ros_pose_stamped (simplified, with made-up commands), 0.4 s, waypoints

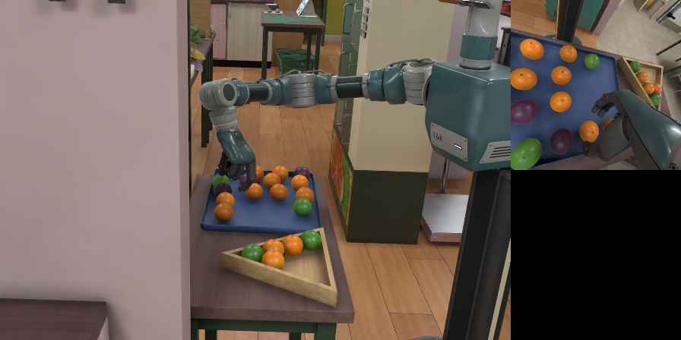R 549 -241 850, 17 -26 -95, -54 78 -31, 54, tips 15 13 124, 24 81 125, 6 81 125, -10 40 66, -21 39 60. Camera 973 1044 1419, -33 -87 -37, -94 34 3
pose: {position: {x: 0.5490, y: -0.2408, z: 0.8501}, orientation: {x: -0.294, y: 0.942, z: -0.154, w: 0.042}}
gripper: {position: 0.0536}
thumb: {thumb_x: 0.0148, thumb_y: 0.0125, thumb_z: 0.1243}
index: {index_x: 0.0239, index_y: 0.0811, index_z: 0.1252}
middle: {middle_x: 0.0063, middle_y: 0.0812, middle_z: 0.1249}
ring: {ring_x: -0.0101, ring_y: 0.0402, ring_z: 0.0662}
little: {little_x: -0.0213, little_y: 0.0389, little_z: 0.0599}

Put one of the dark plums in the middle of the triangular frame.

pose: {position: {x: 0.5475, y: -0.2840, z: 0.8376}, orientation: {x: -0.298, y: 0.942, z: -0.148, w: 0.043}}
gripper: {position: 0.0540}
thumb: {thumb_x: 0.0147, thumb_y: 0.0127, thumb_z: 0.1243}
index: {index_x: 0.0239, index_y: 0.0812, index_z: 0.1252}
middle: {middle_x: 0.0064, middle_y: 0.0817, middle_z: 0.1248}
little: {little_x: -0.0210, little_y: 0.0388, little_z: 0.0599}
